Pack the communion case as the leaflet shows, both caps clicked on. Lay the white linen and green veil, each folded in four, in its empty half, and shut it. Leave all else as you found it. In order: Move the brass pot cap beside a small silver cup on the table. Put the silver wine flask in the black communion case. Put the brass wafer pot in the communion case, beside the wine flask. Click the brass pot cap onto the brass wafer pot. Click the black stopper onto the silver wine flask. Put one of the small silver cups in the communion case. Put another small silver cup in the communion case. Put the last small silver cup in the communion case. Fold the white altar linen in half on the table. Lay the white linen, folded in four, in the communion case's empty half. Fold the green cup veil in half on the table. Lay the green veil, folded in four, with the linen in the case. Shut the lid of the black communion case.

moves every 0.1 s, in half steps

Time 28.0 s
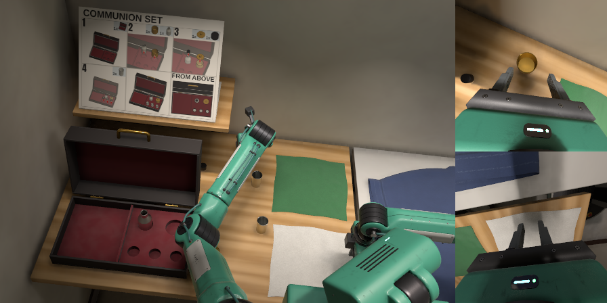C548 R613829436500600500491500400030e702764415 L535822542492583555599500515074e496797432

L494500499502498499500
hold
hold
L499498498
hold
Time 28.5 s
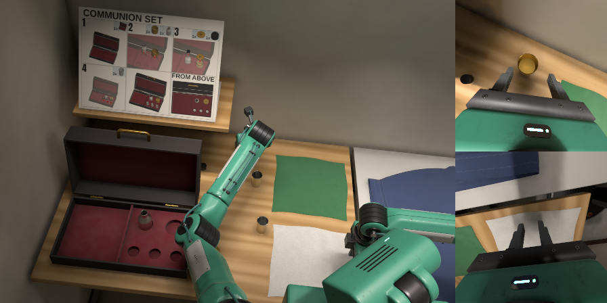C548 R613828436500600500491500400030e702764415 L535822543492583555599500515074e496797432

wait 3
L497498500
hold
L497498500
hold
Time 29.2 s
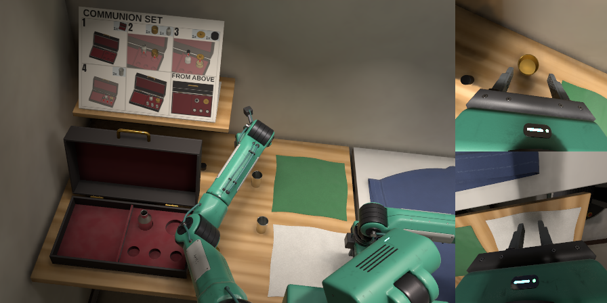C548 R613828436500600500491500400030e702764415 L534822543492583555599500515074e496797432

hold
L499500498
L493510508
L486524515
L489532521
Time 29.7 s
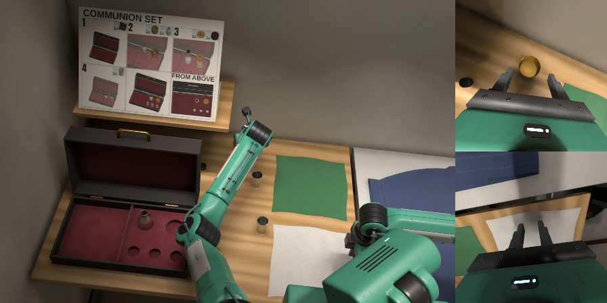C548 R613828436500600500491500400030e702764415 L533824544492583555599500515074e497797432

L491536522
L495530516
L497520512
L499508506
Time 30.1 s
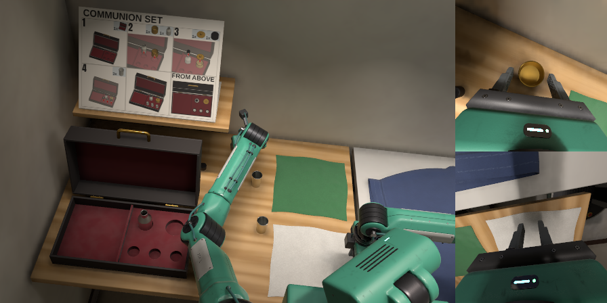C548 R613828436500600500491500400030e702764415 L531832549492583555599500515074e500796433

hold
hold
L498498497500500500469
hold
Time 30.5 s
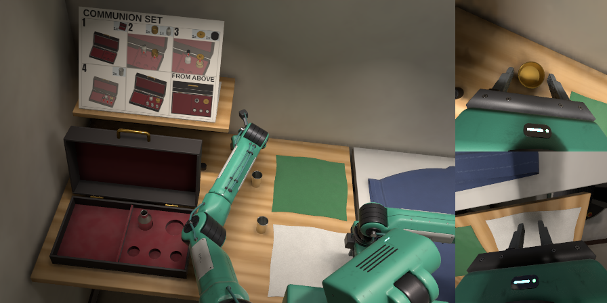C548 R613828436500600500491500400030e702764415 L531832549492583555599500515065e500796433

hold
hold
L501494494
L501476482
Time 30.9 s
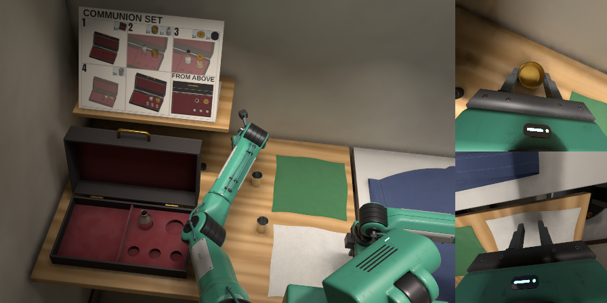C548 R613829436500600500491500400030e702764415 L531832549492583555599500515053e500797433

L501454464500502500500e470500493
L493440438
L487438417500502500500
L479448403
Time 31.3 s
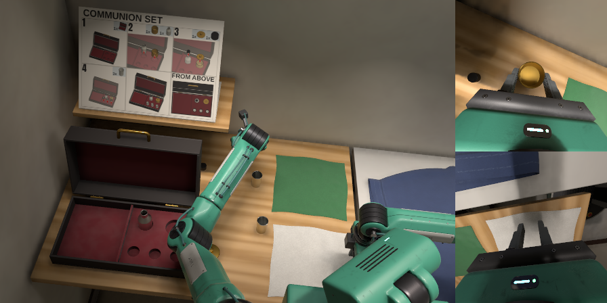C548 R613828436500600500491500400030e702764415 L530821537492583555599500514053e489799429

L475460398
L471470396500502500500
L470478395e430514450
L467484394
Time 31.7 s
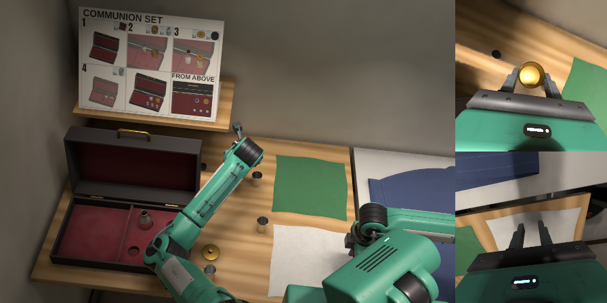C548 R613828436500600500491500400030e702764415 L524815515493583556599500513053e474804418

L465486394
L460486395497502500500
L457486397
L451486399500502500500
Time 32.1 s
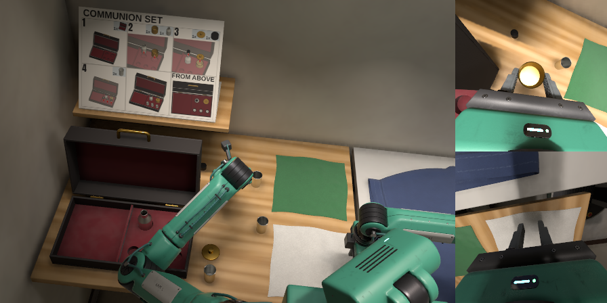C548 R613828436500600500491500400030e702764415 L517812496493583555599500512053e459806405

L446484403
L442480406
L435478411e420456418
L424476420498502501500
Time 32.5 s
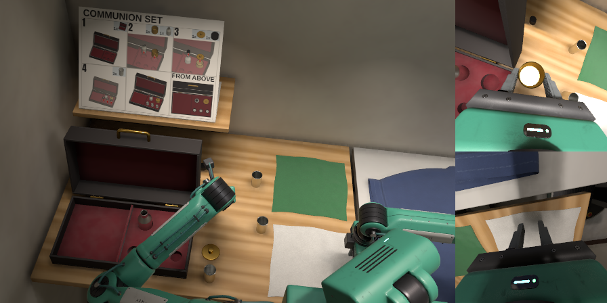C548 R613828436500600500491500400030e702764415 L503809473494583556599500511053e442800387

L418476429
L425484444
L434494460500500500500
L439502469500502500500e448386424
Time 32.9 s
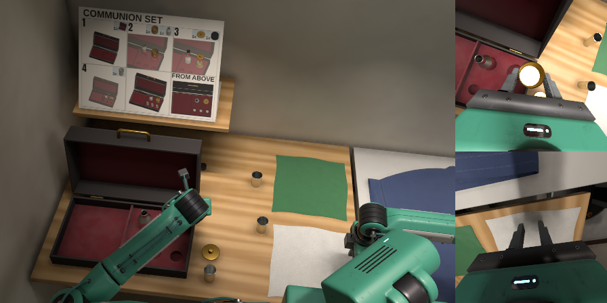C548 R612828436500600500491500400030e702764415 L487806461494583556599500510053e426782367

L445526487e461390445
L451552505
L468556514500500500500
L486540515
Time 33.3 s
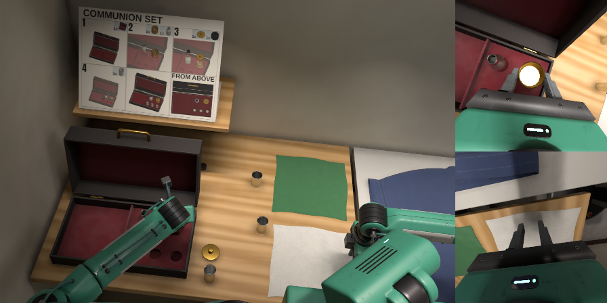C548 R613828436500600500491500400030e702764415 L477815462495583555600500509053e421767359

L499518508
hold
L502496496
hold
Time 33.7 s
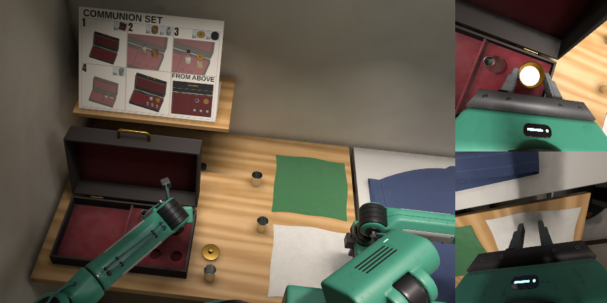C548 R613828436500600500491500400030e702764415 L476818463495583555600500509053e421771360

hold
hold
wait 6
L503514498
L505532496
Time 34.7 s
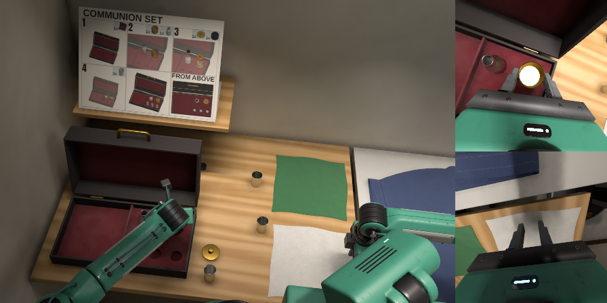C548 R613828436500600500491500400030e702764415 L477820463495583555600500509053e422773360

L503538498
L502536496
L502532496
L503524498
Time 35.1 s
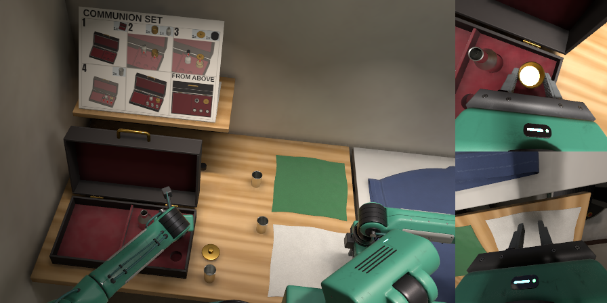C548 R612828436500600500491500400030e702764415 L477828463495583555600500509053e423778359

L502512499
hold
hold
L500498497500502500511
hold
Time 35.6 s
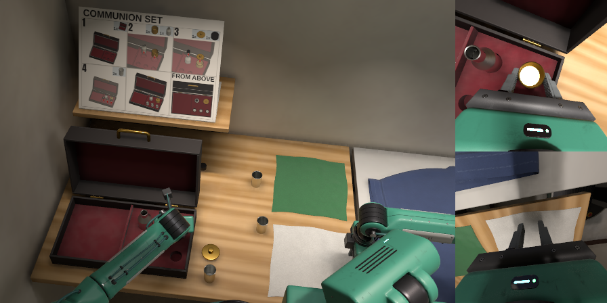C548 R613828436500600500491500400030e702764415 L477829463495583555600500508061e423779359

L500498497
hold
L503484498
L505462496497504500500
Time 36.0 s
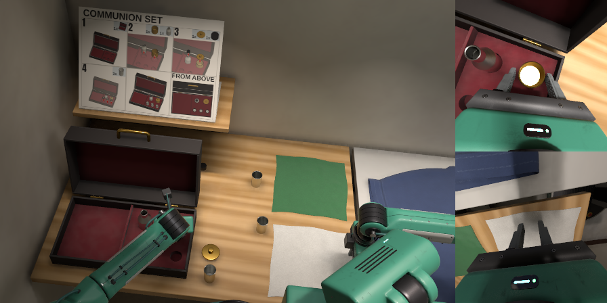C548 R612828436500600500491500400030e702764415 L477829463496583555600500508064e423778359

L514440489490512500500
L531430479484518499500
L549444473480524500469
L563476467478528501500
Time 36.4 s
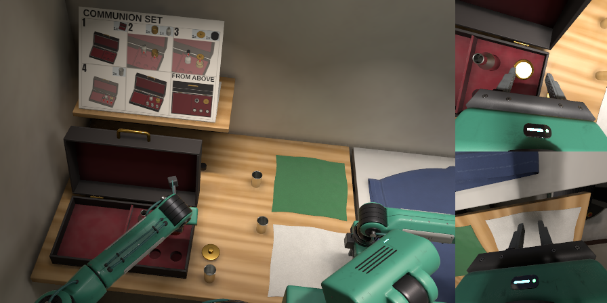C548 R612828436500600500491500400030e702764415 L481817460501588548600500498064e423774363

L572502463477528503500
L574514459477528503500
L574518459478526504500
L572524456479524506500
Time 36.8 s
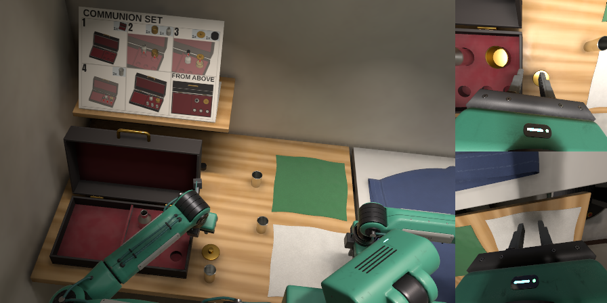C548 R612828436500600500491500400030e702764415 L498819451508595529597500475033e429786372

L557528459484522505500
L530530467488516504500
L510522477492508503500
L502510489
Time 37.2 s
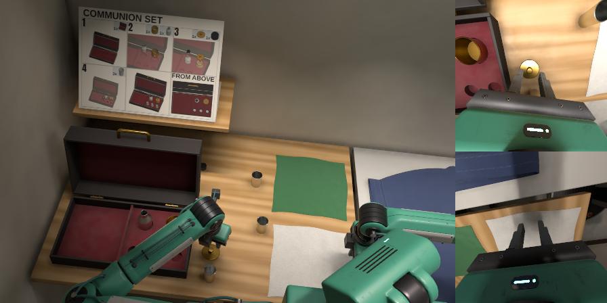C548 R612828436500600500491500400030e702764415 L506825445507598519593500464033e432792376

hold
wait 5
L502498499
hold
hold
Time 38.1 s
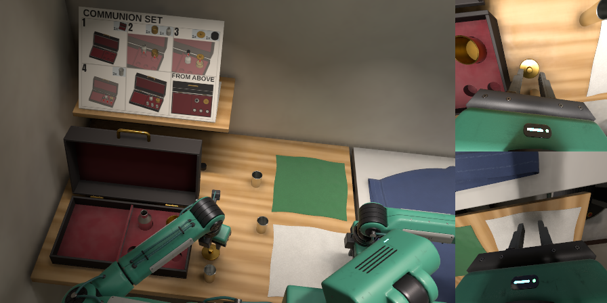C548 R613828436500600500491500400030e702764415 L506825444507598519593500464033e432792376

L502524499
L499548498
L498550497
L498536497
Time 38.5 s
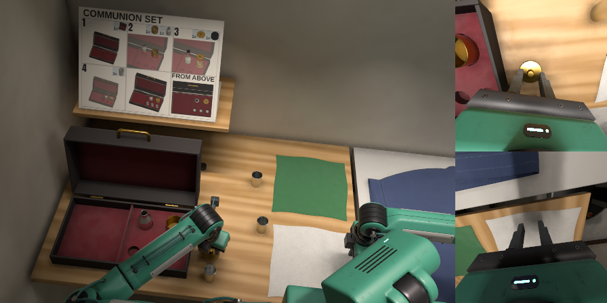C548 R612828436500600500491500400030e702764415 L505834445507598519593500464033e432794374

L500520497
hold
hold
L502498499500500500474
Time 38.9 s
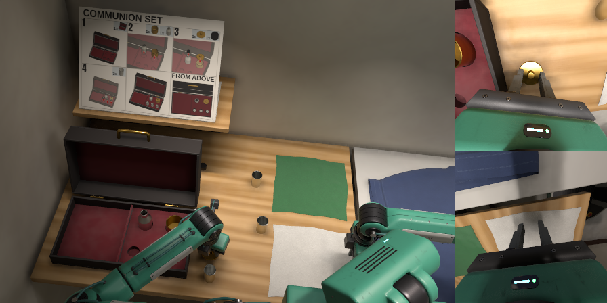C548 R613828436500600500491500400030e702764415 L505836444507598519593500464030e432794373

hold
hold
hold
L500494497
L500474497
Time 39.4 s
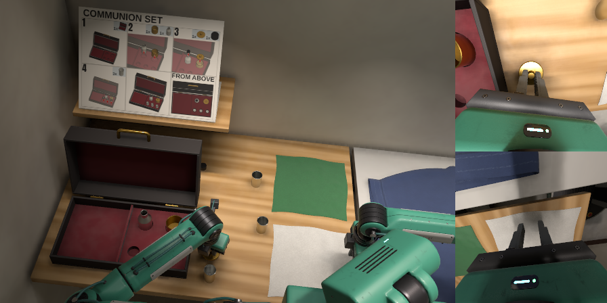C548 R612828436500600500491500400030e702764415 L505836444507598519593500464014e432794373

L494452499
L482430506
L468420514
L449430526500498500500
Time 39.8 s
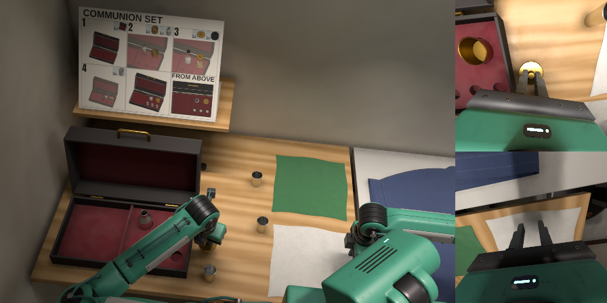C548 R613828436500600500491500400030e702764415 L502823446508598519593500464014e430788375

L434446535
L426458541500498500500
L424468545
L429484546501498502500
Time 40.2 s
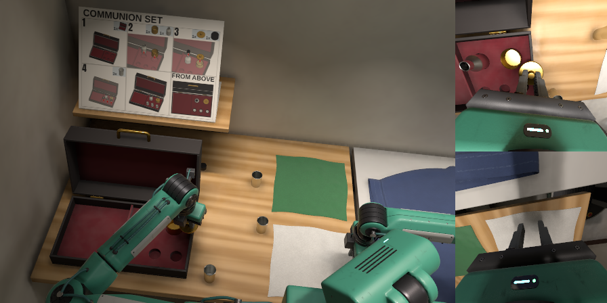C548 R612828436500600500491500400030e702764415 L488814454508598518594499465014e427780373

L440498543
L463514531501498502500
L485524516
L499516506
